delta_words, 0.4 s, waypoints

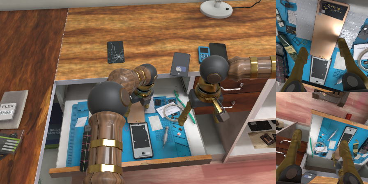R 194 623 467, 0 100 0, -100 0 -10, 100. L -6 767 629, -17 98 9, 84 10 53, 82. Camera 812, 0 73 68, 100 0 0

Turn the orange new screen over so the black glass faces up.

R right 0 tipaway 0 L right 2 near 25 tipnear 7 cw 27 tipright 9 open 3
